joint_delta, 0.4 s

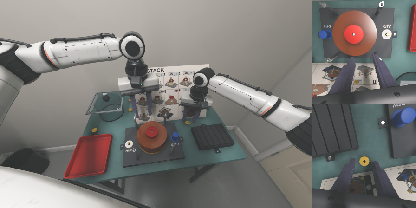R joints 78 16 -81 73 77 -92 -126, 528 -67 902, 0 0 -100, -4 100 0, 42. L joints 98 40 -89 107 102 -93 -82, 415 146 1022, -7 -5 -100, -51 86 -1, 44. Torso joints 394. Base. Head 15 45. Camera 149 20 1366, 69 18 -71, 25 -97 0

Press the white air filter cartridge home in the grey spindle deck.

R493502498502494508503500 L500544500509502496562500 B500500500
